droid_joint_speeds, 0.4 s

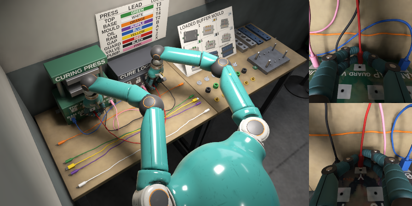R joints 121 52 -83 69 99 -86 -49, 643 -157 49, 3 1 -100, -4 100 1, 5, tips 0 -11 145, 12 11 146, -12 12 147. L joints 143 -6 126 73 75 79 58, 641 194 48, 6 0 -100, 0 100 0, 6, tips 0 12 145, 12 -10 146, -12 -12 146. Torso joints 343. Base. Camera -78 385 1025, 50 -38 -78, -56 -83 5

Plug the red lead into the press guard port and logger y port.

[0.00, -0.02, 0.00, -0.03, 0.00, -0.01, -0.02, 1.00, 0.000, 0.000, 0.000, 0.000, 0.000, 0.000, 0.000, 0.000, 0.000, -0.01, 0.01, 0.00, -0.03, -0.01, 0.01, 0.01, 1.00, 0.000, 0.000, 0.000, 0.000, 0.000, 0.000, 0.000, 0.000, 0.000, 0.000, 0.000, 0.000, 0.000]
